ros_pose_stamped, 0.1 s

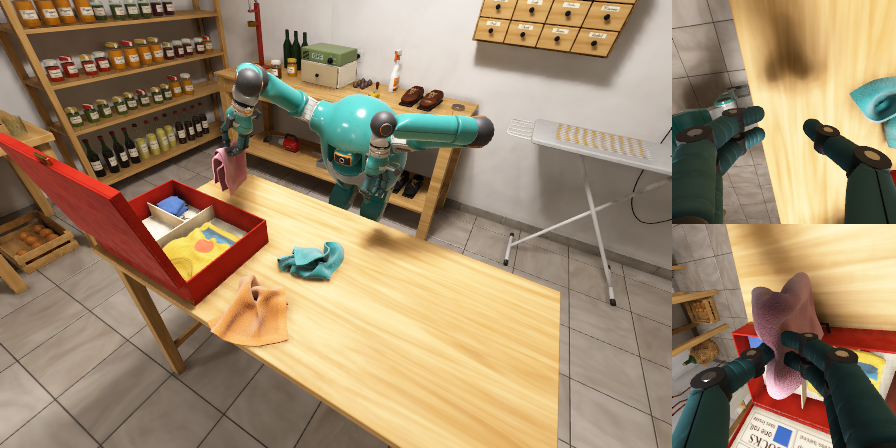R 603 -171 251, 6 -41 -91, 4 91 -40, 5, tips 0 -16 146, 12 4 147, -12 6 148. L 443 262 153, -1 -1 -100, 99 -17 -1, 37, tips 0 27 146, 12 -27 146, -12 -26 147. Base. Camera 1244 566 714, -68 -37 -63, -51 86 5
right_pose: {position: {x: 0.6030, y: -0.1713, z: 0.2508}, orientation: {x: 0.012, y: 0.978, z: -0.207, w: 0.033}}
right_gripper: {position: 0.0045}
right_thumb: {thumb_x: 0.0000, thumb_y: -0.0164, thumb_z: 0.1457}
right_index: {index_x: 0.0115, index_y: 0.0044, index_z: 0.1473}
right_middle: {middle_x: -0.0115, middle_y: 0.0060, middle_z: 0.1476}
left_pose: {position: {x: 0.4432, y: 0.2618, z: 0.1534}, orientation: {x: 0.764, y: 0.646, z: -0.006, w: 0.000}}
left_gripper: {position: 0.0366}
left_thumb: {thumb_x: 0.0000, thumb_y: 0.0273, thumb_z: 0.1458}
left_index: {index_x: 0.0115, index_y: -0.0265, index_z: 0.1464}
left_middle: {middle_x: -0.0115, middle_y: -0.0261, middle_z: 0.1466}
base: {forward: 0.0000, left: 0.0000, turn_left: 0.000}

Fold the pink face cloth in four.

right_pose: {position: {x: 0.6026, y: -0.1708, z: 0.2507}, orientation: {x: 0.012, y: 0.978, z: -0.207, w: 0.033}}
right_gripper: {position: 0.0000}
right_thumb: {thumb_x: 0.0000, thumb_y: 0.0138, thumb_z: 0.1299}
right_index: {index_x: 0.0115, index_y: -0.0187, index_z: 0.1342}
right_middle: {middle_x: -0.0115, middle_y: -0.0170, middle_z: 0.1342}
left_gripper: {position: 0.0368}
left_thumb: {thumb_x: 0.0000, thumb_y: 0.0274, thumb_z: 0.1459}
left_index: {index_x: 0.0115, index_y: -0.0263, index_z: 0.1465}
left_middle: {middle_x: -0.0115, middle_y: -0.0266, middle_z: 0.1458}
base: {forward: 0.0015, left: -0.0003, turn_left: 0.000}
